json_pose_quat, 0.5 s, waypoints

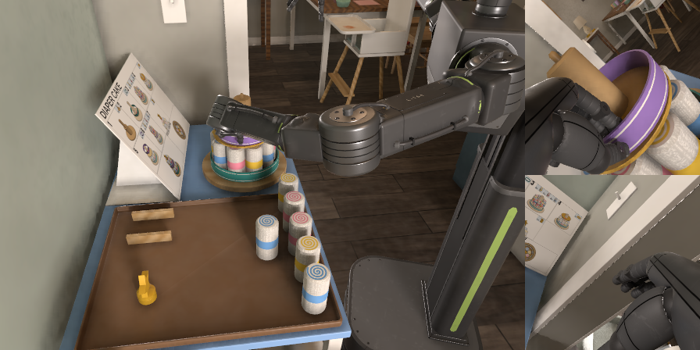R 476 -251 1174, 26 0 -97, 97 0 26, 81, tips 13 -10 103, 18 89 104, 3 89 105, -11 90 102, -24 88 86. L 581 117 941, 5 -28 -96, -17 94 -29, 0, tips 13 -33 104, 21 -43 105, 5 -43 105, -8 -36 47, -18 -35 43. Base. Camera 331 942 1447, 19 -79 -59, -97 -23 0
{"right": {"position": [0.476, -0.251, 1.174], "rotation": [0.090, 0.702, 0.701, 0.092], "gripper": 0.081, "thumb": [0.013, -0.010, 0.103], "index": [0.018, 0.089, 0.104], "middle": [0.003, 0.089, 0.105], "ring": [-0.011, 0.090, 0.102], "little": [-0.024, 0.088, 0.086]}, "left": {"position": [0.581, 0.117, 0.941], "rotation": [0.014, -0.090, 0.985, -0.146], "gripper": 0.000, "thumb": [0.013, -0.033, 0.104], "index": [0.021, -0.043, 0.105], "middle": [0.005, -0.043, 0.105], "ring": [-0.008, -0.036, 0.047], "little": [-0.018, -0.035, 0.043]}, "base": [0.000, 0.000, 0.000]}

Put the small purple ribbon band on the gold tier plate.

{"right": {"position": [0.476, -0.250, 1.175]}, "left": {"position": [0.586, 0.119, 0.940], "rotation": [0.016, -0.091, 0.985, -0.146], "thumb": [0.014, -0.045, 0.099], "index": [0.019, -0.038, 0.103], "middle": [0.005, -0.036, 0.101], "little": [-0.018, -0.034, 0.043]}}
